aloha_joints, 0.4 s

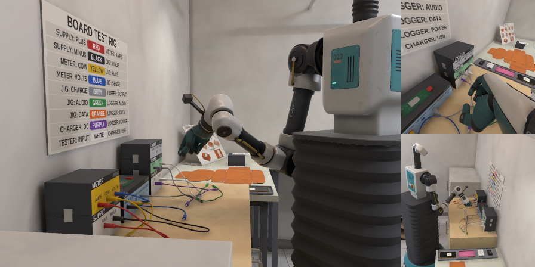R joints 0 10 122 -39 -105 108, 366 -401 1034, 51 -21 -84, -38 -93 0, 10, tips 18 29 107, 17 65 108, 6 43 74, -10 40 66, -22 39 60. Torso joints 449. Base. Camera 854 589 1198, -50 -86 -8, -87 50 -1
[0.009, 0.167, 2.125, -0.674, -1.835, 1.889, 0.10, 0.018, 0.029, 0.107, 0.017, 0.065, 0.108, 0.006, 0.043, 0.074, -0.010, 0.040, 0.066, -0.022, 0.039, 0.060, 0.449, 0.000, 0.000, 0.000]

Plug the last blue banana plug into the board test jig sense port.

[-0.105, 0.124, 2.128, -0.544, -1.597, 1.631, 0.11, 0.018, 0.028, 0.107, 0.017, 0.065, 0.108, 0.006, 0.043, 0.074, -0.010, 0.040, 0.066, -0.021, 0.039, 0.059, 0.449, 0.000, 0.000, 0.000]
